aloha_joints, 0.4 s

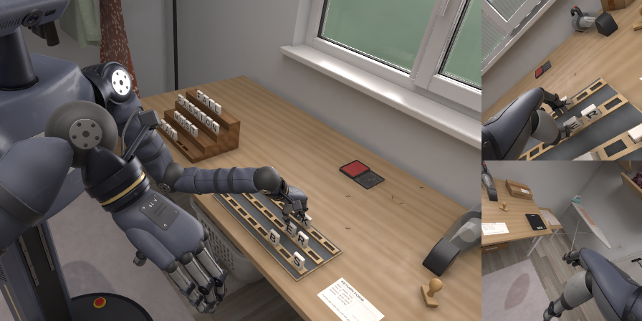R joints 102 50 -68 112 76 -98 58, 513 -203 1225, 0 0 -100, 100 0 0, 96, tips 15 -12 123, 21 106 124, 4 106 125, -13 107 122, -28 104 102. L joints 21 12 -2 91 -22 -89 53, 576 382 845, 4 6 -100, -53 -84 -7, 25, tips 15 -27 125, 24 -67 126, 7 -67 125, -10 -40 66, -22 -39 60. Torso joints 720. Base. Camera 680 -490 1646, -26 78 -58, 93 36 8
[0.371, 0.217, -0.028, 1.594, -0.376, -1.546, 0.930, 0.26, 0.015, -0.027, 0.125, 0.024, -0.067, 0.126, 0.007, -0.067, 0.125, -0.010, -0.040, 0.066, -0.022, -0.039, 0.060, 1.780, 0.881, -1.179, 1.959, 1.334, -1.715, 1.009, 1.00, 0.015, -0.012, 0.123, 0.021, 0.106, 0.124, 0.004, 0.106, 0.125, -0.013, 0.107, 0.122, -0.028, 0.104, 0.102, 0.720, 0.000, 0.000, 0.000]

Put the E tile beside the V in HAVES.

[0.351, 0.210, -0.034, 1.553, -0.393, -1.490, 0.961, 0.26, 0.015, -0.027, 0.125, 0.024, -0.067, 0.126, 0.007, -0.067, 0.125, -0.010, -0.040, 0.066, -0.022, -0.039, 0.059, 1.780, 0.881, -1.179, 1.959, 1.334, -1.715, 1.009, 1.00, 0.015, -0.012, 0.123, 0.021, 0.106, 0.124, 0.004, 0.106, 0.125, -0.013, 0.107, 0.122, -0.028, 0.104, 0.102, 0.720, 0.000, 0.000, 0.000]
